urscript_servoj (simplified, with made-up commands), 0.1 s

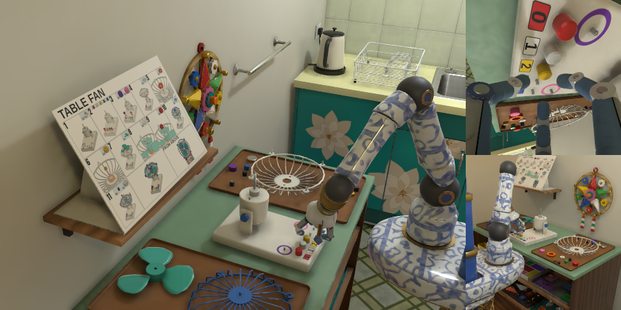R joints -26 19 26 120 -45 58 99, 387 199 81, 32 -36 -88, 88 -22 41, 40, tips 0 -28 146, 25 14 147, -24 14 147. Torso joints 446. Base. Camera 114 1444 1007, 35 -81 -47, -91 -41 2
servoj([-0.4603, 0.3344, 0.4621, 2.1005, -0.7826, 1.0084, 1.7363])
rq_move(183)
set_thumb([0.000, -0.028, 0.146])
set_index([0.025, 0.014, 0.147])
set_middle([-0.024, 0.014, 0.147])
set_torso([0.446])
set_base([0.000, 0.000, 0.0000])

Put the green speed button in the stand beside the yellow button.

servoj([-0.3679, 0.2744, 0.4600, 2.1494, -0.7456, 0.9348, 1.5684])
rq_move(195)
set_thumb([0.000, -0.025, 0.145])
set_index([0.020, 0.012, 0.145])
set_middle([-0.019, 0.011, 0.145])
